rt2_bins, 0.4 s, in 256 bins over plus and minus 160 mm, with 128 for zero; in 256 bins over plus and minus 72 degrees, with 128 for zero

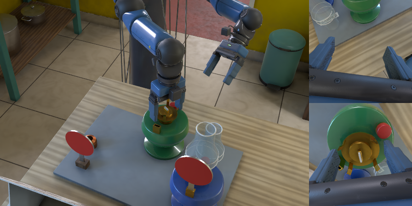R 629 -150 172, 0 0 -100, -31 95 0, 86. L 524 64 185, 40 -63 -66, -91 -27 -30, 94. Base. Camera 1480 -463 1040, -70 22 -68, 28 96 3

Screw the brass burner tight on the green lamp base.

0 128 128 128 128 128 129 146 128 128 128 128 128 128 0 128 128 128
